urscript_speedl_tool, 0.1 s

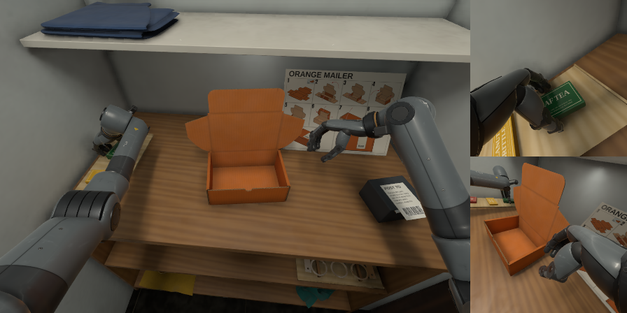R 241 428 434, -36 92 -14, -54 -9 84, 30, tips 17 23 123, 26 70 125, 6 70 124, -15 71 121. L -454 570 597, 4 99 16, 98 0 -19, 78, tips 17 0 124, 28 -94 125, 6 -94 124, -17 -93 121. Base. Head 0 46. Camera 596, 0 72 70, 100 0 0

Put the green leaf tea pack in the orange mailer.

speedl(in_tool([0.000, 0.000, 0.000, 0.00, 0.00, 0.00]), a=5) # right
rq_move(174) # right
set_thumb([0.000, 0.000, 0.000]) # right
set_index([0.000, 0.000, 0.000]) # right
set_middle([0.000, 0.000, 0.000]) # right
set_ring([0.000, 0.000, 0.000]) # right
speedl(in_tool([-0.002, 0.003, 0.003, 0.00, 0.00, 0.00]), a=5) # left
rq_move(51) # left
set_thumb([0.000, -0.020, 0.000]) # left
set_index([-0.009, 0.025, 0.000]) # left
set_middle([0.000, 0.032, -0.001]) # left
set_ring([0.002, 0.026, -0.001]) # left
set_base([0.000, 0.000, 0.00])
set_head([0.00, 0.00])
